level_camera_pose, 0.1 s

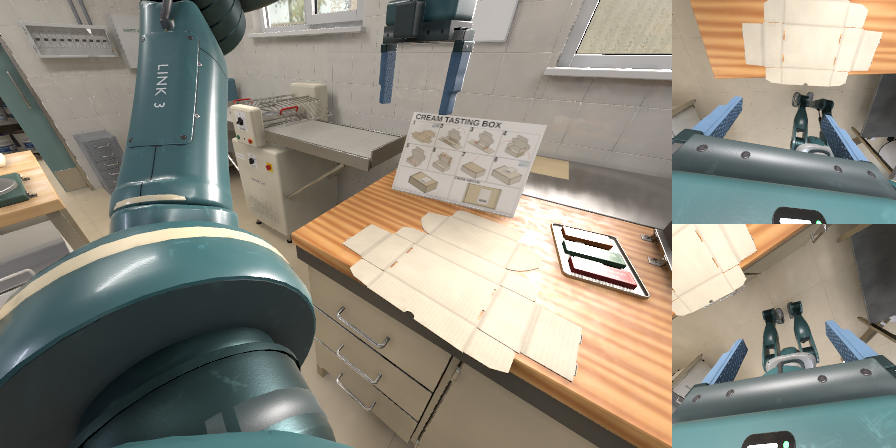R 292 93 51, 0 100 0, 58 0 -81, 110. L 121 60 432, 0 100 0, 58 0 -81, 110. Base. Head 54 34. Camera 451, 0 57 82, 100 0 0
R573523263500600500558500419110 L530515358500600500558500419110 B500500500 E500500

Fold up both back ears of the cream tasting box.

B511531522 E499500
